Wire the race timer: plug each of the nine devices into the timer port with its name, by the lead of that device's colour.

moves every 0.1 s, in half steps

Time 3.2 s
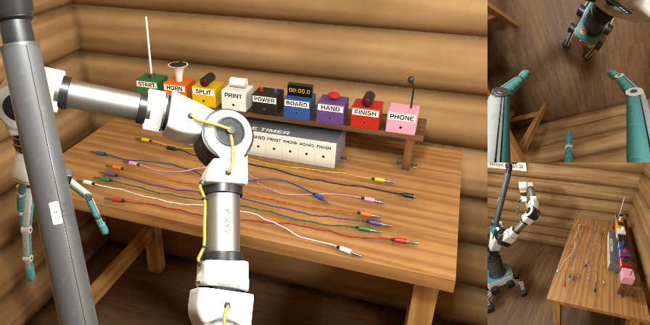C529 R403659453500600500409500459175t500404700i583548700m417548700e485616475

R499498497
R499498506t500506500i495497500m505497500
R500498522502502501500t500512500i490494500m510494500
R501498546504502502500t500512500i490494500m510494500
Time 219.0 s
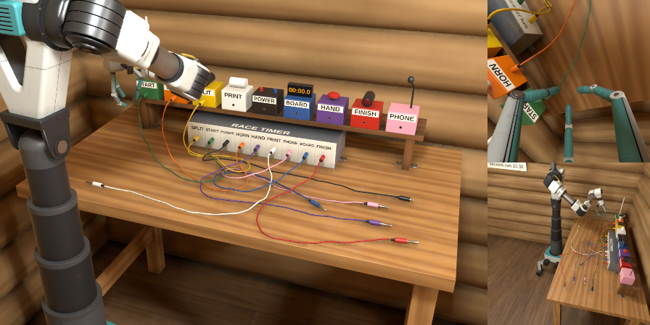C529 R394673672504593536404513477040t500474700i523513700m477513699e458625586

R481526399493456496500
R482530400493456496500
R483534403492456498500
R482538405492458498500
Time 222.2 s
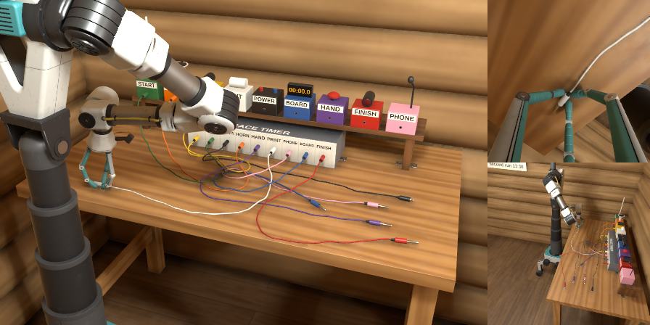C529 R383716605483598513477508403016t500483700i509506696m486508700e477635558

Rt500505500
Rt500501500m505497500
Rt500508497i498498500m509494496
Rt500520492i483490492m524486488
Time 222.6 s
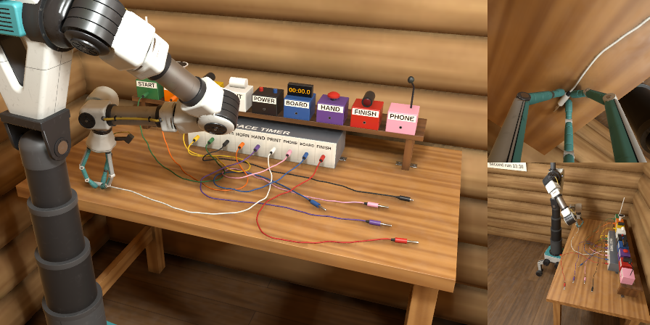C529 R383716604482598513477508403013t500484700i508505697m488507700e477636558

Rt500531486i470483484m537479479
Rt500533485i471480482m533477480
Rt500531487i472479483m530476482
Ri473479483
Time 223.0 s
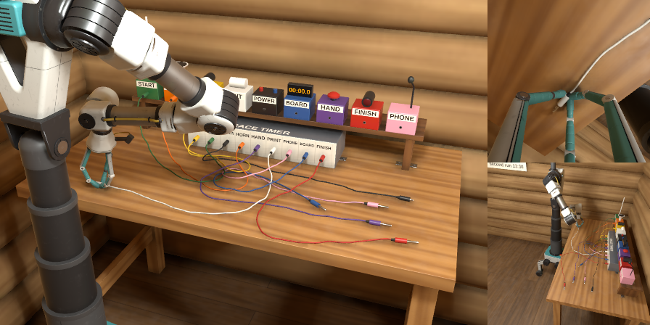C529 R383716605482598513477509403005t500487698i503505695m495506697e477636558

Rm529476482
hold
Ri474478483
Rm528475483
R498504499t500528489i478479486m524477486
R502490505497502501500t500526490i481481488m521478488
R506468519497508501500t500524491i483482489m518479489
R513444532500516500500t500523491i484482490m517480490
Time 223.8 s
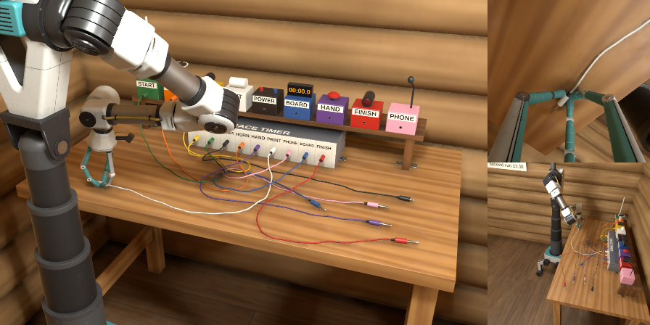C529 R383715606482598512475508403006t500486698i504504695m495506697e478635558

R522422541500526500500t500517495i493488496m508486496
R536410548500536500500t500516495i494489496m506487496
R554406551500542500500i495489496m506487496
R571410551500546500500t500519494m505487496
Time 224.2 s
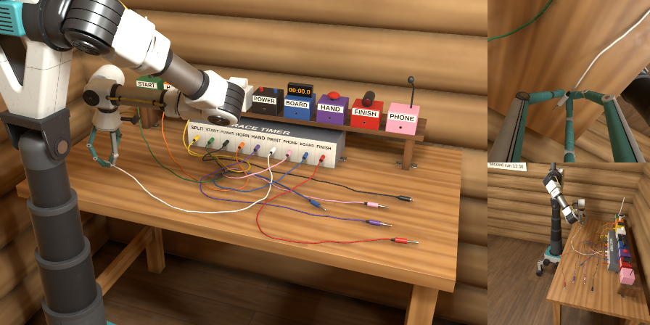C529 R389700614485598516457508410007t500485699i504503696m494505698e481630560

R586418547501546498500
R596428541501546498500
R602436538501546498500t500518494i496489497m504487497
R608442536500548500500
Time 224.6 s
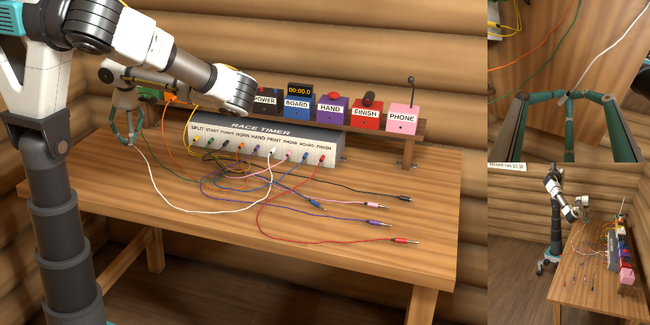C529 R406687622490598520433508426007t500485699i504503696m494505698e489623557

R610448540500548500500
R613456543500546500500
R614468546501546498500m503488496
R614476549501546498500
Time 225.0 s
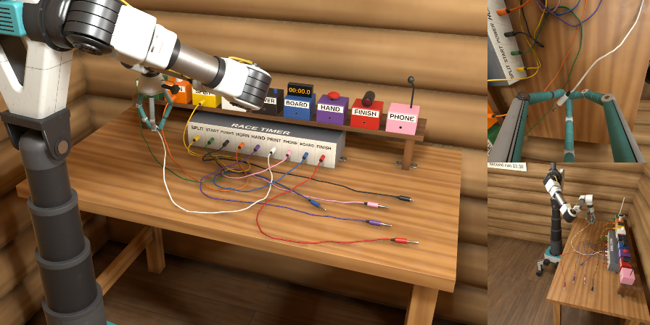C529 R427679630496597522415508448007t500485699i504503696m493505698e496617552

R614486553501548498500m503488497
R613492555503548499500
R613496555503546499500
R613498555503546499500
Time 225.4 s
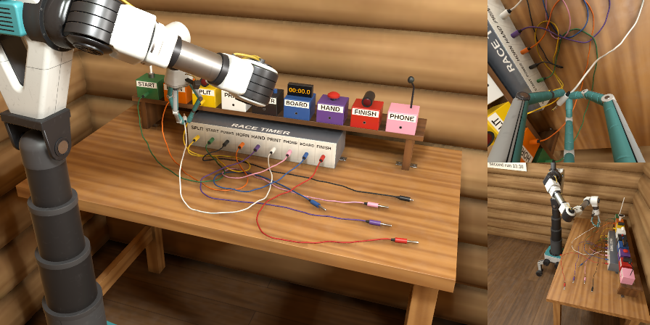C529 R448678640502597523404508475007t500485699i504503696m493505698e499613549

R612498559501546498500
R607502563501546498500
R595502568501544498500
R576506570503538499500
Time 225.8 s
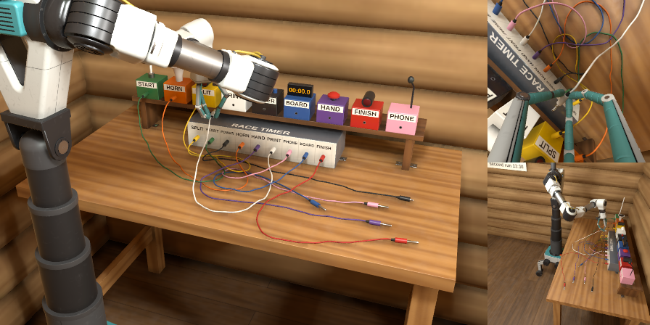C529 R469678651509597521400508502007t500485699i504503696m493505698e499612552

R554508565503528499500
R535508554501518498500
R518504539
R508500520
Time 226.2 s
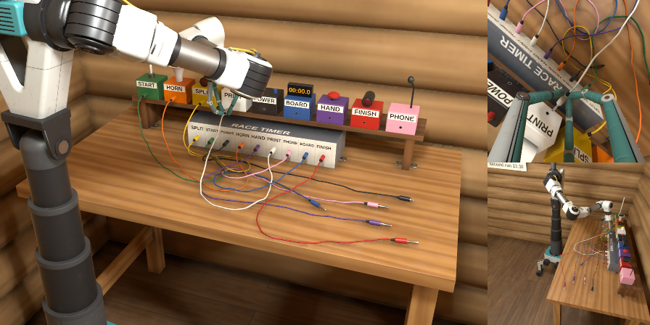C529 R477680661512597520402508516007t500485699i504503696m493505698e495612559

R499500506
hold
hold
hold
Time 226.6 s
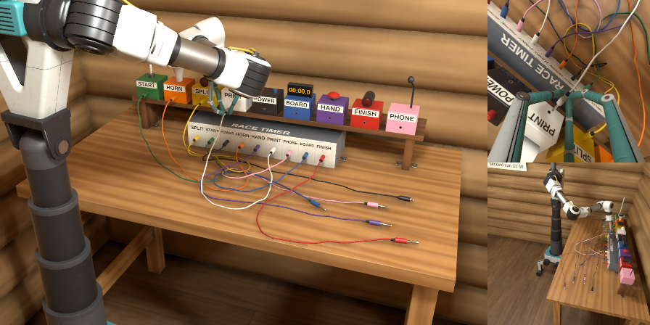C529 R477680662512597520402509516007t500485699i504503696m493505698e495612559

R498496504499506502500
R498496508497512501500
R500494513497512501500
R500496513
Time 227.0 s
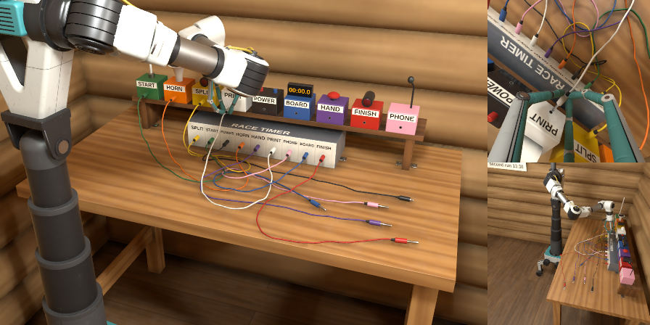C529 R478680663512598518403508521007t500485699i504503696m493505698e494612561

R502496513
R503496511
R502496513
hold
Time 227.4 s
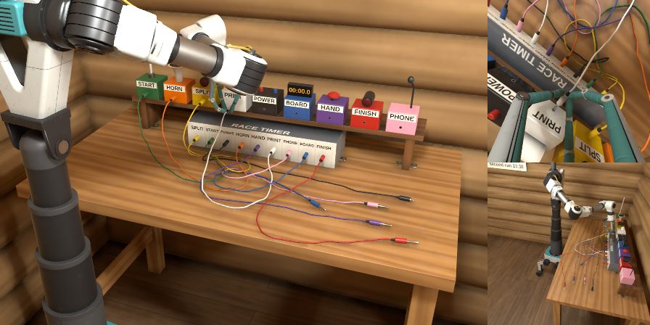C529 R479680666512598518403508522007t500485699i504503696m493505698e493612563

hold
hold
hold
R498498504t501528489i487483491m513482492
R502498510t501534485i480478486m521477487
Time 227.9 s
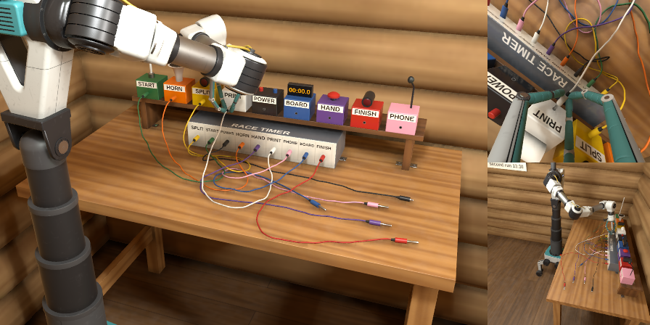C529 R479680666512598518403508522006t500485699i504503696m494505698e493612564

R501496514t501535484i479478485
R502496517t501535484
R500494521t501539481i475475482m523474484
R502496522503500499500t501542478i471473478m528472480
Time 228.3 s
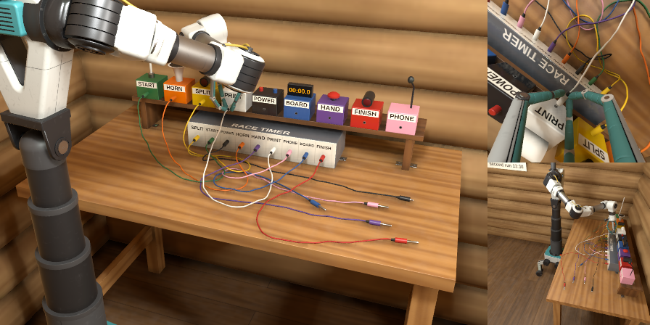C529 R479680669512598518403508522005t500485698i503503695m495505698e491611566

R501496519505500498500i467471475m532469477
R502494522511500497500t501542479i467470475
R503496524511500497500t501542480m530469478
R506496528512500495500t500541480i462477474m542474470
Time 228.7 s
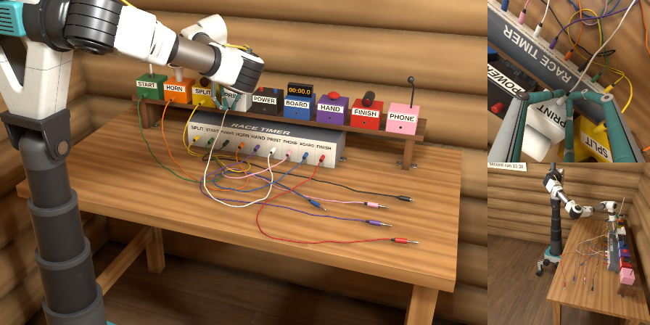C529 R480680671514597522403509523004t500485698i503503695m496504697e491612566

R504496527511498497500
R500494522508498497500
R500494522
R499494524505498498500
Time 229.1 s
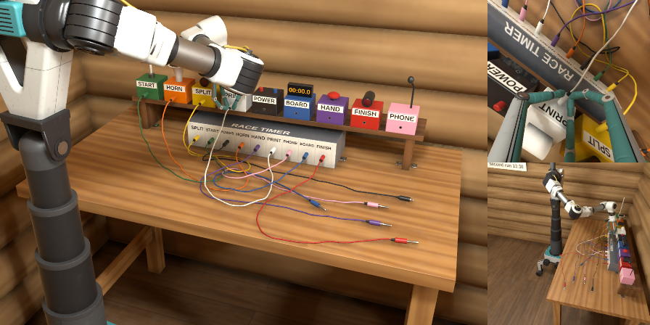C529 R481680672515596524403509523005t500486698i505504695m498506697e491612566

hold
R498494521
hold
hold
R498494512504496500500
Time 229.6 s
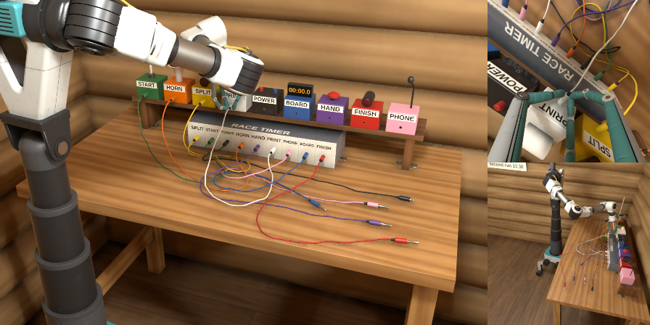C529 R481680672515596525403509523005t500486698i505504695m498506697e491613566

R495496504505494498500
R494498495514488494500
R494500486523486492500t500531487i470482483m531479480
R493500487520488492500t500511497i490493496m512492495
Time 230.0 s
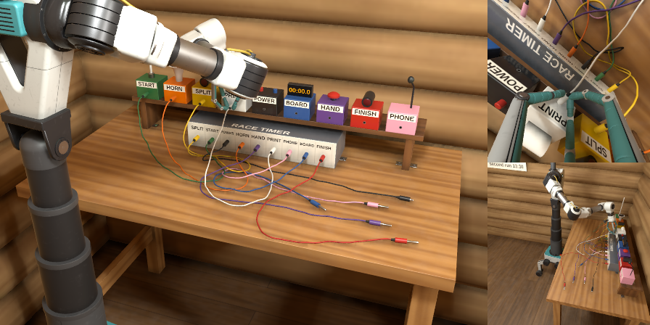C529 R481680671516593532402510520005t500486698i503504695m497506697e493614560

Rt500499500i501500501m501500500
R494498495t500499500i503500501m501501500
Rt500499499i503501500m500501499
Rt500499499i503501500m500501499
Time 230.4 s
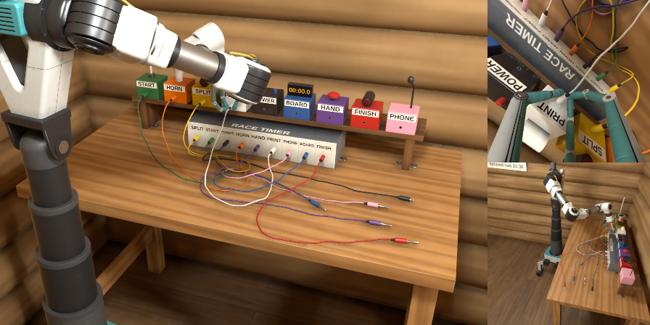C529 R481680671517592536402511517010t500483698i506505696m495507698e495615557

Rt500495500i507503501m494503500
Rt500493501i510504502m489504501
Ri510504502m488503501
Rt500499501i507503502m492502501
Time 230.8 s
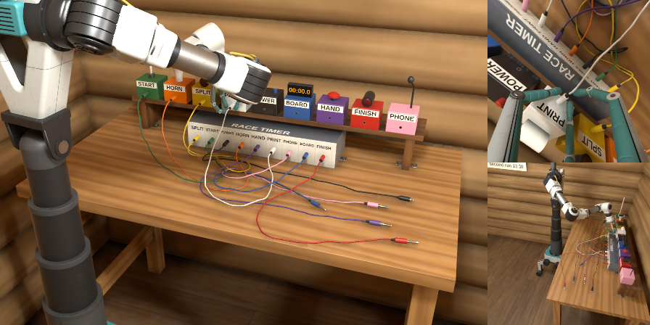C529 R481680670517592536402511517028t500476699i515509698m485511699e495615557

R496496498t500498501i507504502m493502501
R492486489
R490474477
R487462455
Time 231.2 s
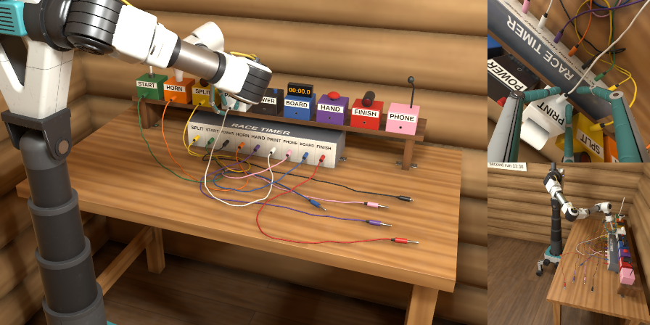C529 R480678669517592537402511517038t500474700i522513699m478513699e496615555

R487456434
R489458413
R493466393
R500480380
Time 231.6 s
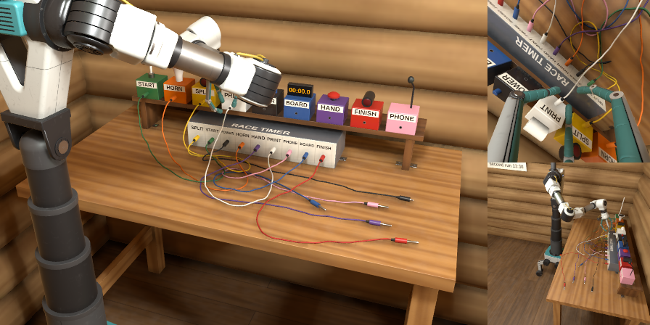C529 R478672655517591537402511517039t500474700i522513699m478513699e501612544

R504488376
R504494385499500502500
R504496398
R503498418e521468421
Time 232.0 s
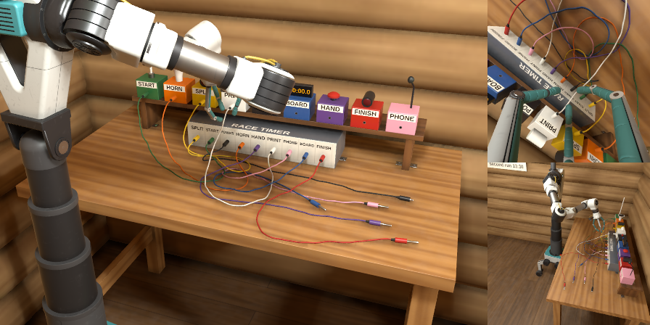C529 R479670635516591537402511517039t500474700i522513699m478513699e507609526

R501498437
R499498463
R498498483
hold
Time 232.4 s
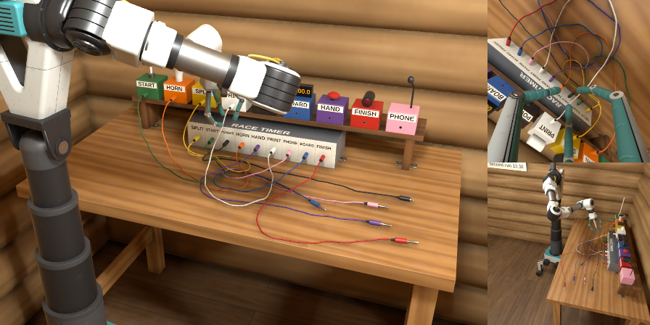C529 R480670626516592537402510517039t500474700i522513699m478513699e509605519

hold
hold
R498498499
B500494500
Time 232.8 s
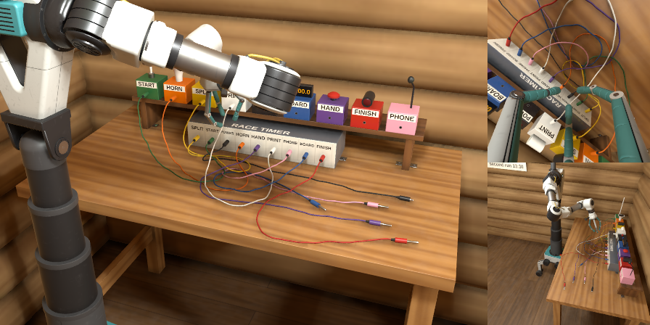C529 R480670626516592537402511517039t500474700i522513699m478513699e509605519

B501484500
B502472500
B502461500
B502451500
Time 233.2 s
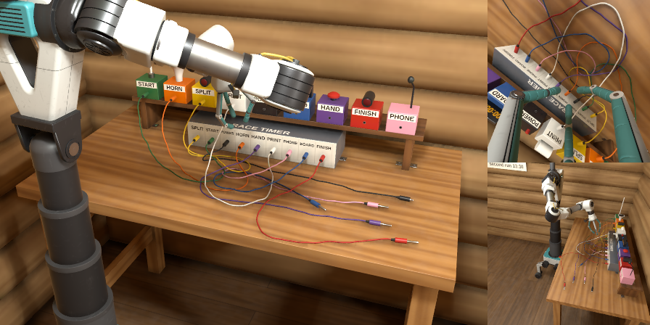C529 R491670622517592536402511517039t500474700i522513699m478513699e519605513

B502445500
B503442499
B503442499
B503443500
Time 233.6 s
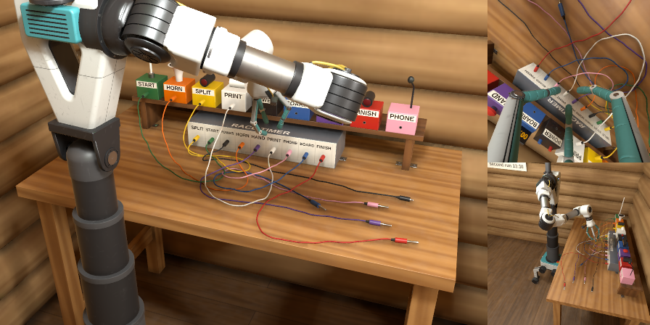C529 R516671610516592537402510518039t500474700i522513699m478513699e542605503

B502447500
B502453500
B502460500
B501470500
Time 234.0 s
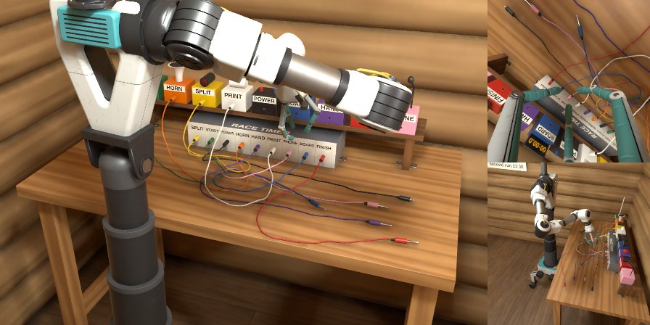C529 R534671602516592537402510517039t500474700i522513699m478513699e560605496

B501481499
B500492499
hold
hold
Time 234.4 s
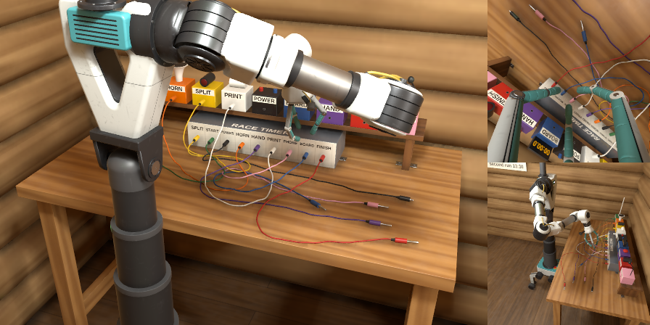C529 R536670601516592537402511518039t500474700i522513699m478513699e565606495

hold
hold
hold
hold
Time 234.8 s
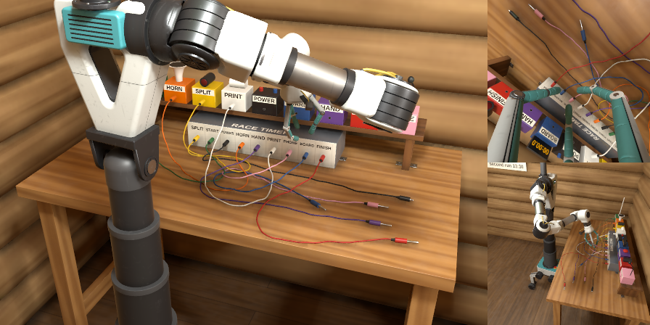C529 R536670601516592536402511518039t500474700i522513699m478513699e565606494

hold
hold
hold
hold
R511500497
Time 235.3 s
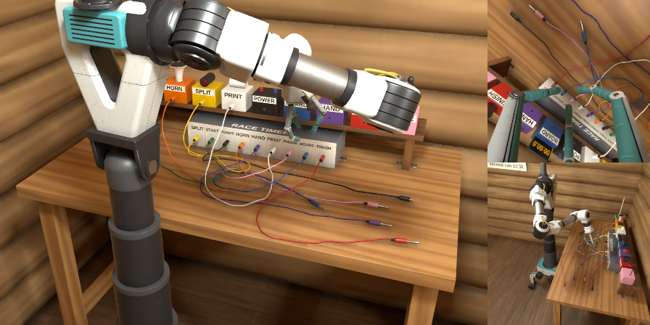C529 R536671601516592536402510518039t500474700i522513699m478513699e565605493

R527506492500502500500
R547512488499512502500
R557518487499522502500
R562522485498534504500
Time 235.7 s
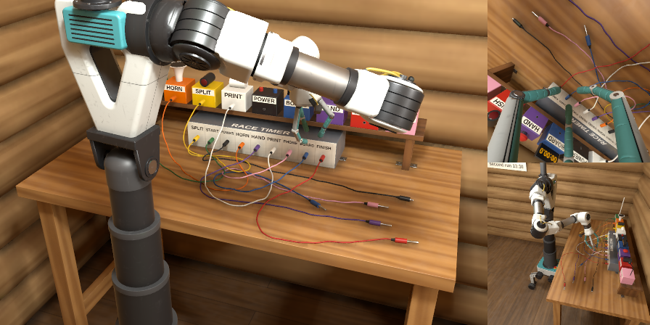C529 R544673599518592535403510523039t500474700i522513699m478513699e566604490

R562524485498540504500
R561524487497544505500
R561522487497544505500
R561522487497544505500
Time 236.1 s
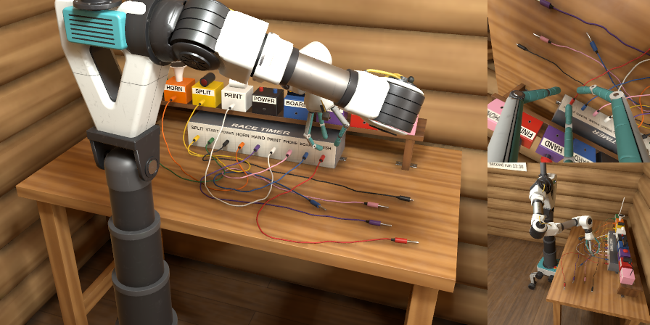C529 R556677597523593528412507547039t500474700i522513699m478513699e565604489

R561522487498544504500
R561524487498544504500
R561522487498544504500
R564522486497544505500
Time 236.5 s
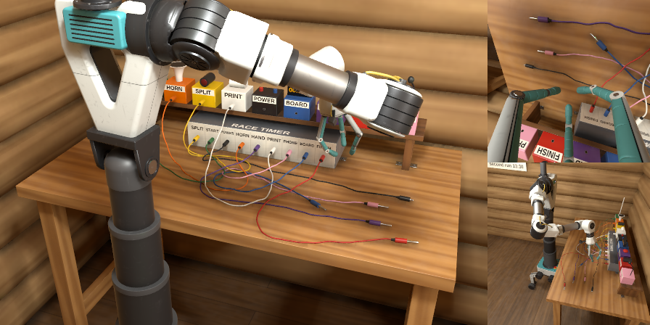C529 R567682594527594520427506569039t500474700i522513699m478513699e565606490

R564522486497544505500
R563522488497544505500
R560522489497544505500
R563522488498544504500
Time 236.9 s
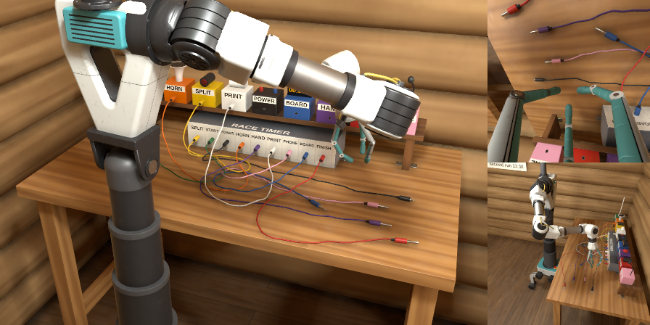C529 R579687591527596511448505586039t500474700i522513699m478513699e564607492

R564522486498544504500
R563522488498544504500
R563524488497544505500
R561526487497544505500e495508531
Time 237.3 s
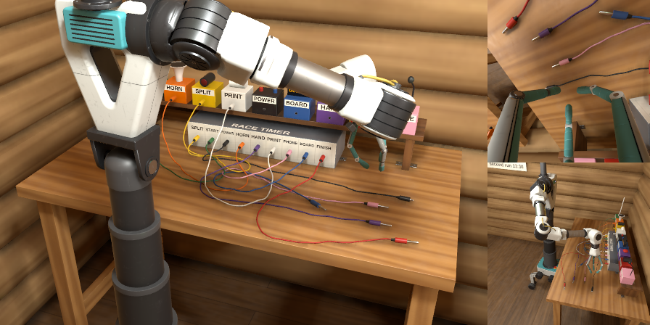C529 R591691588526597502473505596039t500474700i522513699m478513699e563609496

R561528487495544504500e493508535
R559532486496544503500
R557536490498544504500
R553542489498544504500
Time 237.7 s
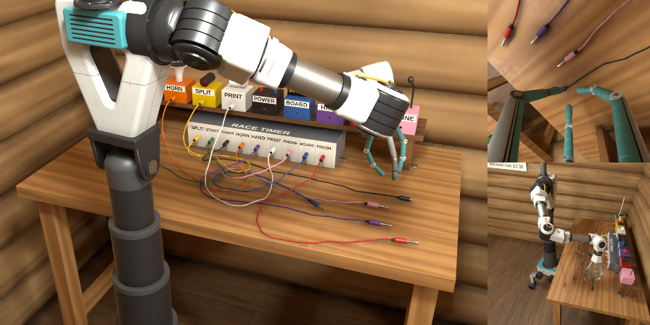C529 R602698586522597494500507600039t500474700i522513699m478513699e562611502

R549544489498542504500
R539546491498536504500
R531542492499526502500
R516528495500516500500
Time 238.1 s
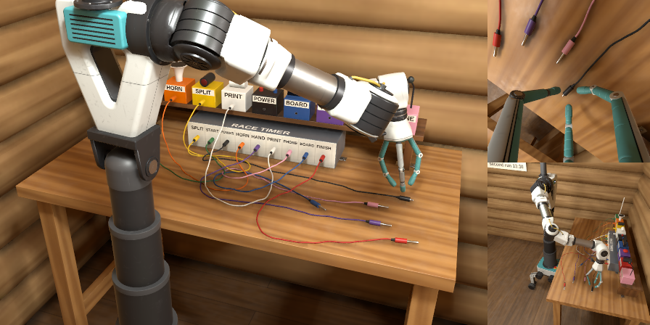C529 R609706584517598488522508597039t500474700i522513699m478513699e559615510

hold
hold
hold
hold
